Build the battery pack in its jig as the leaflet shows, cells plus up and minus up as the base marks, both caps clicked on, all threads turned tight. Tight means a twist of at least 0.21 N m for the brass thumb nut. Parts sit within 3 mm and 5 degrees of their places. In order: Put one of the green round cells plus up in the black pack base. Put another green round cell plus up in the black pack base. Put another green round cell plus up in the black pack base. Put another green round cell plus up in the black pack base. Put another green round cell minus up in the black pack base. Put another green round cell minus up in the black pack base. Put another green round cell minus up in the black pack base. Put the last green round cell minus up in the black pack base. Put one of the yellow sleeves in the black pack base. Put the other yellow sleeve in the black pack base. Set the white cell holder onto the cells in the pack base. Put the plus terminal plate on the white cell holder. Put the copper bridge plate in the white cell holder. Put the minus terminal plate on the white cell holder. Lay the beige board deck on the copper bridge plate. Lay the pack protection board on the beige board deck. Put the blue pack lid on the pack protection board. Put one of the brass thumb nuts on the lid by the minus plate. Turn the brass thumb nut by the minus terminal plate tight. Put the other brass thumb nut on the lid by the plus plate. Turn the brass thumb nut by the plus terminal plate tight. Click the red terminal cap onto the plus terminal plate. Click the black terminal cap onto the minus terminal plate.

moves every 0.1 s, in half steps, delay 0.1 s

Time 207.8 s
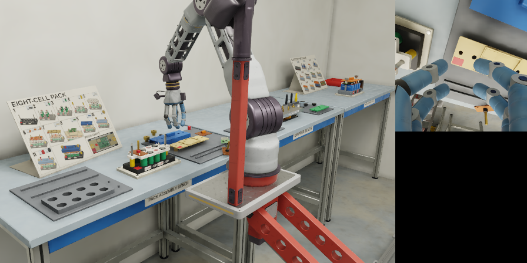C516 R479608648509599492537504593031t519476647i518524646m482524646r482476647e512485592

R554524605501524496500
R556524605501522496500
R555526606501522496500
R554526605501522496500
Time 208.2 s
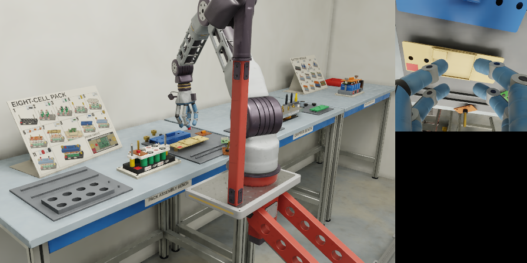C516 R491613669510599490553503585031t519476647i518524646m482524646r482476647e515494607

R554526605501524496500
R555524603501524496500
R552524601501522496500
R546524589501518496500
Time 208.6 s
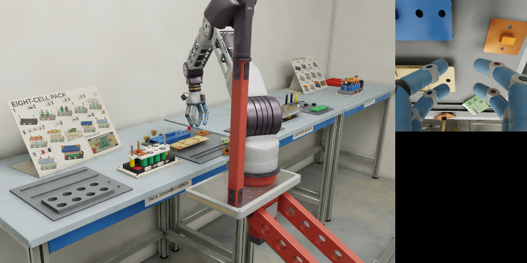C516 R502618691511599488566502575031t519476647i518524646m482524646r482476647e520507621

R534526562500512497500
R518526535501508499500
R507516516
R501508504
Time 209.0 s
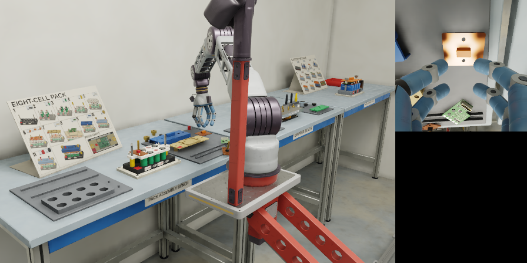C516 R510623705511599487574500568031t519476647i518524646m482524646r482476647e523520631

hold
hold
R500514497
R500530494500498497500
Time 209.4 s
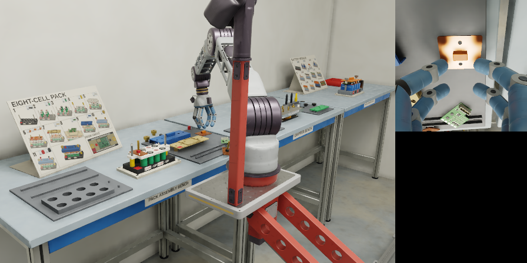C516 R510624705511599488574500567031t519476647i518524646m482524646r482476647e523520631

R500536494
R500532497
R500520500
hold
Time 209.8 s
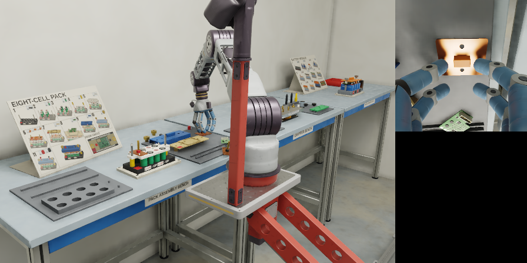C516 R510630704513598488573499568031t519476647i518524646m482524646r482476647e522523632

R500500500
Rt500502500i500499500m500499500r500502500
Rt500505500i500495500m500495500r500505500
Rr500505500
Rt500505500m500495500r500505500
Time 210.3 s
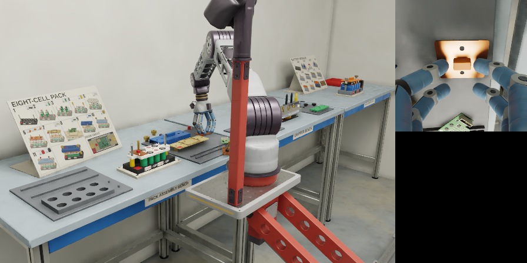C516 R510631704513598488573499568028t519478647i518523646m482523646r482477647e522523632

Rt500505500i500495500m500495500r500505500
Rt500505500i500500501m500495500r500505500
Rt500505500i500501500m500495500r500505500
Rt500500499i500501500m500495500r500505500
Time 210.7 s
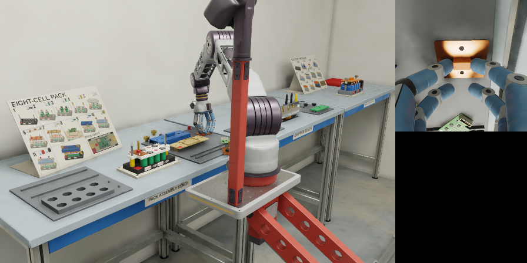C516 R510631704513598488573499568020t519484647i518519647m482517647r482483647e522523632

Rt500499499m500495500r500505500
Rm500495500r500505500
Rm500495500r500506500
Rm500495500r500506500
